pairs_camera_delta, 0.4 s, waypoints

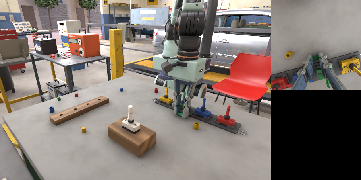R 160 70 586, 1 92 39, -71 -27 65, 18. Base. Camera 1201, -1 -92 -39

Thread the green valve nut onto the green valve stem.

position x=-16 y=-7 z=-10 rotation rx=-0.1 ry=-4.1 rz=-1.7 grip=-18
